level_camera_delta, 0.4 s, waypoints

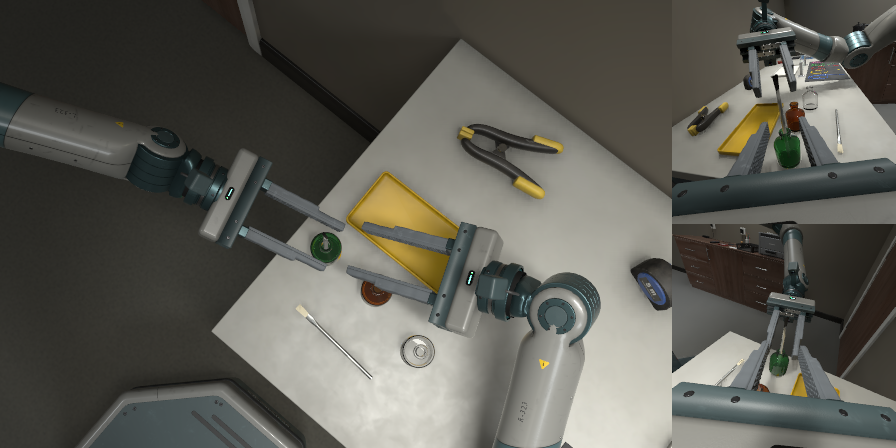R 43 882 118, -85 42 31, 34 0 94, 50. L -10 936 135, 88 26 -40, -42 0 -91, 50. Camera 1005, 0 99 17, 100 0 0

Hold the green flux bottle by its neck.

R500500500500501500500 L502500499500499499460
